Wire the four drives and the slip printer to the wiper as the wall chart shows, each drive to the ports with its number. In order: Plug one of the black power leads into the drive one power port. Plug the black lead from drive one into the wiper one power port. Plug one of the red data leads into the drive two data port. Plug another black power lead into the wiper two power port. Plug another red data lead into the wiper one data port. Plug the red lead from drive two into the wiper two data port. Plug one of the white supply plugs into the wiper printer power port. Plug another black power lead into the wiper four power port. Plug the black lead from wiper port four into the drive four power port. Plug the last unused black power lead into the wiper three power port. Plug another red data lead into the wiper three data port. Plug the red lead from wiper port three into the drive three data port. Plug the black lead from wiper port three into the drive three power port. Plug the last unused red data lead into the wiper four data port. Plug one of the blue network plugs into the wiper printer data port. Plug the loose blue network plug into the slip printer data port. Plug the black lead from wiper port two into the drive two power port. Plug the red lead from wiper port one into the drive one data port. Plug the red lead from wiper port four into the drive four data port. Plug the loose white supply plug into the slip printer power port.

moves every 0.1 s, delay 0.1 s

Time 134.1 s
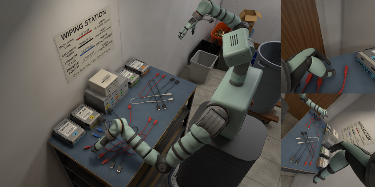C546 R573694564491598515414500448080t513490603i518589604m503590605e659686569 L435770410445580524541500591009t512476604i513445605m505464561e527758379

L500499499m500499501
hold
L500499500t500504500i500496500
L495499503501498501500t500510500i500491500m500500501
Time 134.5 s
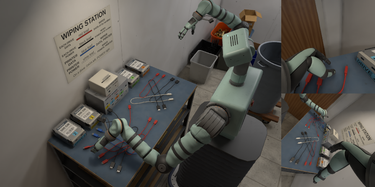C546 R573694564491598515414500448080t513490603i518589604m503590605e659686569 L435770410445580524541501591011t512477604i513444605m505463562e526758379

L489500507501496502500
L486500508501495502500e488493514
L486500508501494503500e488493514
L487501508501493503500e489494516
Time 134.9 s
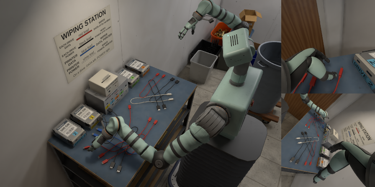C546 R573694564491598515414500448080t513490603i518589604m503590605e659686569 L429771414440577521534500594024t512486604i513436605m505464563e522756385

L488502508501493503500e490494517
L490506506501495503500e493495515
L493510504501496503500
L497512502500497502500
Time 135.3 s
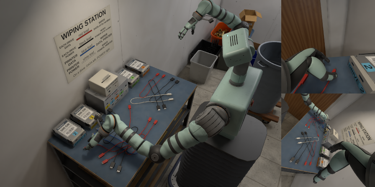C546 R573694564491598515414500448080t513490603i518589604m503590605e659686569 L424774417436575517525500597024t512486604i513435605m505464563e519754391

L500515500
L501515500e504506507
L501513499e504505507
L501506499
